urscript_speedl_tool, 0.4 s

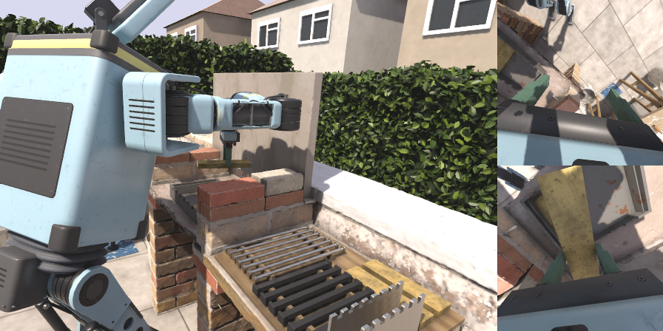R -72 294 1156, -1 100 6, -23 -6 97, 56. L -563 107 1220, 0 100 0, -91 0 41, 110. Base. Camera 506, 1 26 97, 100 -5 0

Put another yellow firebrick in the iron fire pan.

speedl(in_tool([0.123, 0.213, 0.154, 0.00, 0.04, -0.46]), a=5) # right
rq_move(149) # right
speedl(in_tool([0.000, 0.000, 0.000, 0.00, 0.00, 0.00]), a=5) # left
rq_move(0) # left
set_base([0.000, 0.000, 0.000])
